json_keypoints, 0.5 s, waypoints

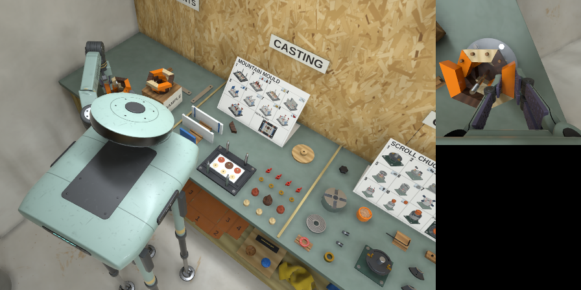R 539 545 98, 0 0 -100, -75 67 0, 23. Base. Camera -350 -478 1318, 55 23 -81, 44 -90 5
{"arm": {"points": [538.6, 544.6, 218.4, 555.0, 530.7, 98.4, 523.3, 559.1, 98.4]}, "base": [0.0, 0.0, 0.000]}

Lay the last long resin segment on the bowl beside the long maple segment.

{"arm": {"points": [538.8, 544.6, 217.9, 560.7, 525.7, 98.0, 517.9, 564.2, 97.9]}, "base": [0.1, 0.2, 0.000]}
